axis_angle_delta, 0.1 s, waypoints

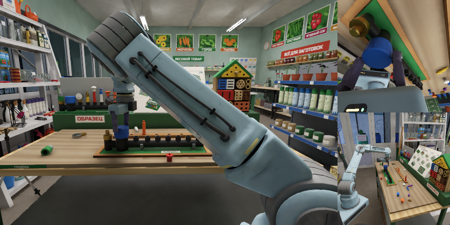R 630 -56 114, 1 0 -100, 41 -91 0, 62. Base. Camera 42 324 288, 67 -72 -18, -73 -69 0

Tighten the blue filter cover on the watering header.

position: 1.5 1.1 0.0; rotation: -0.01 0.01 1.00 33.6
base: 0.0 0.0 0.0
